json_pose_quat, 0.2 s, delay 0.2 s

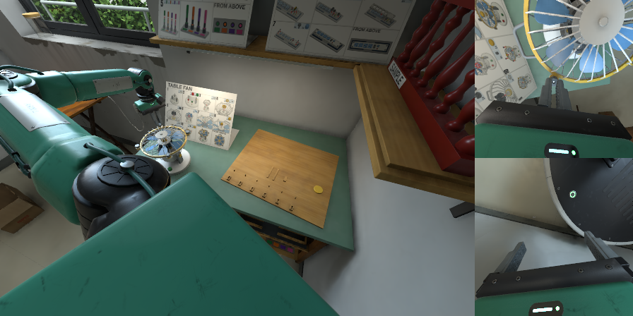R -81 -305 435, 0 1 -100, 64 77 1, 110. L 299 811 969, 0 1 -100, -100 -4 0, 9. Base. Head 46 49. Camera 104 59 1470, 46 47 -75, 72 -70 0
{"right": {"position": [-0.081, -0.305, 0.435], "rotation": [0.001, -0.338, -0.941, -0.006], "gripper": 0.110}, "left": {"position": [0.299, 0.811, 0.969], "rotation": [0.004, -0.721, 0.693, 0.003], "gripper": 0.009}, "base": [0.000, 0.000, 0.000], "head": [0.800, 0.848]}

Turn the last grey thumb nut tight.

{"right": {"rotation": [0.002, -0.338, -0.941, -0.006]}, "left": {"position": [0.299, 0.810, 0.969], "rotation": [0.002, -0.951, 0.311, 0.004]}, "head": [0.799, 0.849]}
